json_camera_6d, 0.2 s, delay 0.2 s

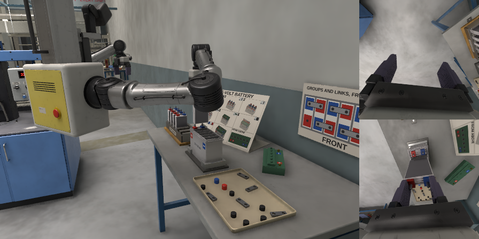R 95 -120 1039, 3 96 27, 95 -11 30, 45. L -378 -308 1535, 3 96 27, 84 12 -52, 94. Base. Camera 477, -3 -96 -27
{"right": {"position": [0.095, -0.120, 1.039], "rotation": [-0.318, -0.249, 0.915, 0.948, -0.111, 0.299], "gripper": 0.045}, "left": {"position": [-0.378, -0.308, 1.535], "rotation": [0.538, -0.243, 0.807, 0.843, 0.123, -0.524], "gripper": 0.094}, "base": [0.000, 0.000, 0.000]}

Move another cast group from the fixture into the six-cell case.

{"right": {"position": [0.107, -0.093, 1.016], "rotation": [-0.317, -0.246, 0.916, 0.948, -0.111, 0.299], "gripper": 0.036}, "left": {"position": [-0.377, -0.308, 1.536], "rotation": [0.538, -0.243, 0.807, 0.843, 0.124, -0.524], "gripper": 0.094}, "base": [0.000, 0.000, 0.000]}
